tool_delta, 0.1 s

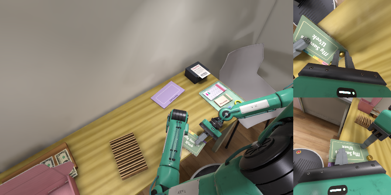R 217 954 409, -71 49 -51, -70 -43 56, 0. L 104 954 445, 0 100 1, -98 0 18, 19. Base. Camera 983, -5 80 60, 100 6 0

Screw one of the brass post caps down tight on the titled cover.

R498499501500499500500 L500498502500500555481 B500500500
